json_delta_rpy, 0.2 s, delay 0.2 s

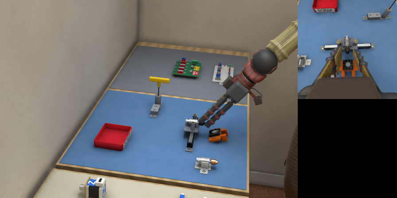R 464 232 78, 57 14 -81, 24 -97 0, 36. Camera 54 1682 844, 36 -83 -43, -91 -42 4

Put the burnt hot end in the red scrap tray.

{"arm": {"position": {"x": 1.8, "y": 0.3, "z": -5.0}}}
